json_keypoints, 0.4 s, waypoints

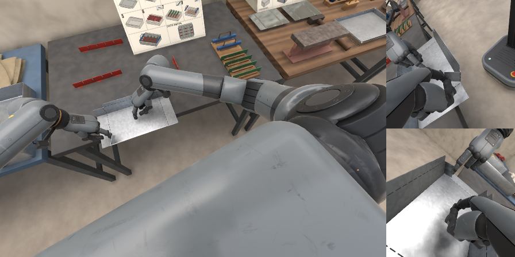R 535 -52 816, -1 -8 -100, 14 99 -8, 0, tips 35 77 94, 29 109 121, 6 40 65, -13 38 60. L 503 185 848, 2 24 -97, 11 96 24, 0, tips 35 -77 94, 29 -109 121, 6 -41 64, -13 -37 59. Base. Camera 98 -33 1458, 36 -21 -91, -50 -87 0
{"right": {"points": [535.6, -43.1, 935.9, 533.3, -62.4, 817.1, 536.0, -42.6, 815.5], "thumb": [35.3, 76.6, 94.3], "index": [29.4, 109.1, 121.1], "middle": [5.6, 40.1, 64.5], "ring": [-13.0, 37.7, 59.6]}, "left": {"points": [500.7, 156.1, 964.6, 503.8, 194.9, 850.6, 501.6, 175.6, 845.8], "thumb": [35.3, -77.0, 94.4], "index": [29.4, -108.8, 120.8], "middle": [5.6, -40.7, 64.4], "ring": [-13.0, -37.4, 59.4]}, "base": [0.0, 0.0, 0.000]}

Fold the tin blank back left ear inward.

{"right": {"points": [533.2, -35.5, 915.0, 528.8, -64.2, 798.2, 531.4, -44.7, 795.0], "thumb": [35.2, 76.8, 94.1], "index": [29.4, 103.9, 122.1], "middle": [5.6, 40.0, 65.1], "ring": [-12.9, 37.3, 60.2]}, "left": {"points": [528.0, 182.5, 985.8, 529.5, 220.6, 871.6, 527.7, 201.3, 866.9], "thumb": [35.4, -77.0, 94.3], "index": [29.6, -108.9, 120.6], "middle": [5.6, -40.7, 64.3], "ring": [-12.7, -37.5, 59.7]}, "base": [0.0, 0.0, 0.001]}
